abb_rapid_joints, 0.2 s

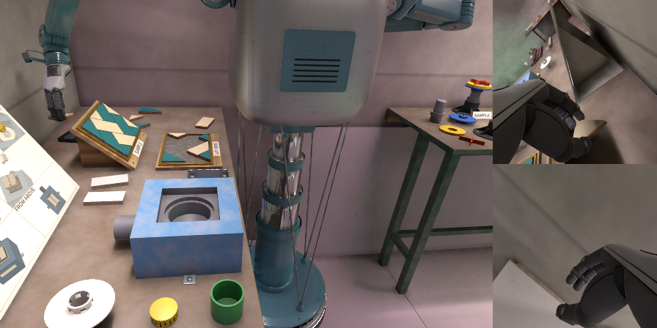R joints 43 82 -60 138 -143 63 -113, 369 -310 212, 0 0 -100, 100 -1 0, 32, tips 15 23 124, 24 70 125, 7 70 126. L joints 16 105 -81 76 -64 69 -28, 18 688 147, 1 -4 -100, 98 20 0, 23, tips 15 -28 124, 24 -67 125, 6 -65 125. Torso joints 439. Base. Camera -956 294 490, 87 -14 -47, -14 -99 5
T_ROB_R: MoveAbsJ [42.6,82.4,-60.5,138.5,-143.2,63.1,-112.8], vmax, fine, tool0;
T_ROB_R: g_MoveTo 31.5;
T_ROB_R: Set_thumb [14.8,23.3,124.4];
T_ROB_R: Set_index [23.7,69.5,125.1];
T_ROB_R: Set_middle [6.7,70.1,125.5];
T_ROB_L: MoveAbsJ [15.9,105.3,-80.7,75.6,-63.5,68.9,-28.4], vmax, fine, tool0;
T_ROB_L: g_MoveTo 22.9;
T_ROB_L: Set_thumb [15.2,-28.0,123.8];
T_ROB_L: Set_index [24.3,-67.3,125.1];
T_ROB_L: Set_middle [6.5,-64.6,124.6];
Set_torso [438.9];
Set_base [0.0,0.0,0.0];

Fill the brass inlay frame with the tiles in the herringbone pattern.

T_ROB_R: Set_thumb [14.9,23.3,124.4];
T_ROB_R: Set_index [23.7,69.6,125.1];
T_ROB_R: Set_middle [6.7,70.0,125.5];
T_ROB_L: MoveAbsJ [16.2,110.5,-77.2,81.9,-61.7,73.4,-22.8], vmax, fine, tool0;
T_ROB_L: g_MoveTo 8.1;
T_ROB_L: Set_thumb [16.2,-39.1,120.8];
T_ROB_L: Set_index [22.8,-60.8,123.4];
T_ROB_L: Set_middle [6.4,-59.1,122.8];
Set_base [0.0,-0.1,0.0];
